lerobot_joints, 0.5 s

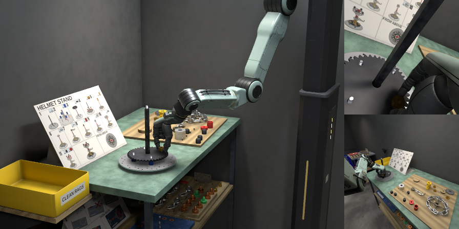R joints -69 21 77 -40 -95 90, 401 475 68, 7 6 -100, 92 -40 4, 15, tips 20 32 149, 20 80 150, 8 53 81, -13 49 73. Torso joints 777. Camera -607 2163 763, 48 -84 -27, -87 -49 0
{"j1.pos": -69.5, "j2.pos": 21.5, "j3.pos": 77.0, "j4.pos": -39.7, "j5.pos": -94.8, "j6.pos": 89.5, "grip.pos": 13, "thumb_x.pos": 19.8, "thumb_y.pos": 31.9, "thumb_z.pos": 148.6, "index_x.pos": 20.4, "index_y.pos": 80.0, "index_z.pos": 150.3, "middle_x.pos": 8.1, "middle_y.pos": 52.7, "middle_z.pos": 80.8, "ring_x.pos": -13.3, "ring_y.pos": 49.3, "ring_z.pos": 72.7, "t1.pos": 777.0}

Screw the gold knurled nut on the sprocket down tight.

{"j1.pos": -62.3, "j2.pos": 10.1, "j3.pos": 93.2, "j4.pos": -24.4, "j5.pos": -72.0, "j6.pos": 47.3, "grip.pos": 12, "thumb_x.pos": 19.8, "thumb_y.pos": 32.9, "thumb_z.pos": 148.6, "index_x.pos": 20.3, "index_y.pos": 78.6, "index_z.pos": 150.4, "middle_x.pos": 8.2, "middle_y.pos": 51.6, "middle_z.pos": 88.2, "ring_x.pos": -13.3, "ring_y.pos": 48.4, "ring_z.pos": 79.6, "t1.pos": 777.1}
